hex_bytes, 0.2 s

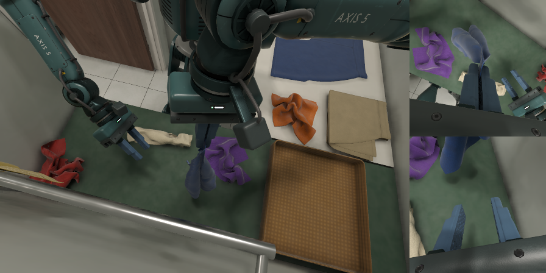R -161 534 156, 57 65 -51, -26 -45 -86, 35. L 11 304 110, -10 97 -24, -99 -12 -8, 2. Base. Camera 1530, 4 93 36, 100 -5 0

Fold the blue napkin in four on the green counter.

800800800800800800ADF7F881B7FF8027EE672FFF800800800
